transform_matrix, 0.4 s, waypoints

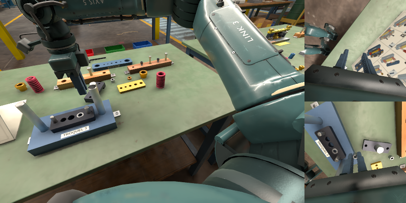R 485 -30 88, 0 -1 -100, 96 -27 0, 13. L 389 360 189, -1 0 -100, 94 34 0, 40. Base. Head -32 43. Camera 100 -44 333, 62 -39 -68, -53 -85 0
right matrix: 0.270 0.963 -0.002 0.485 0.963 -0.270 -0.011 -0.030 -0.011 0.001 -1.000 0.088; gripper: 0.013
left matrix: -0.345 0.939 -0.006 0.389 0.939 0.345 0.001 0.360 0.003 -0.005 -1.000 0.189; gripper: 0.040
base: 0.000 0.000 0.000
head: -0.558 0.751

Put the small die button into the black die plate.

right matrix: 0.332 0.943 0.005 0.434 0.943 -0.332 -0.006 0.042 -0.005 0.006 -1.000 0.082; gripper: 0.006
left matrix: -0.345 0.939 -0.005 0.389 0.939 0.345 0.001 0.360 0.003 -0.005 -1.000 0.188
